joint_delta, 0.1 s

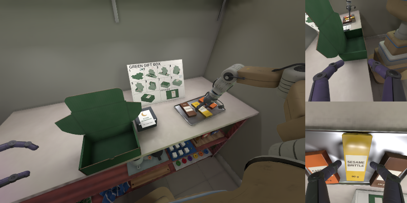R joints 109 72 -125 79 -58 6 10, 415 -576 823, 25 -1 -97, 3 100 0, 72, tips 0 -45 146, 0 43 147. L joints 80 69 -70 98 -65 43 121, 386 258 975, 2 -82 -57, -98 10 -17, 60, tips 0 39 147, 0 -38 146. Torso joints 442. Base. Head -26 40. Camera 102 -38 1321, 69 -34 -64, -44 -90 0

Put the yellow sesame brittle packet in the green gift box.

R495502500501507498500495t500503500i500493500 L500499500499500500500501t500500499i500499501 B500500500
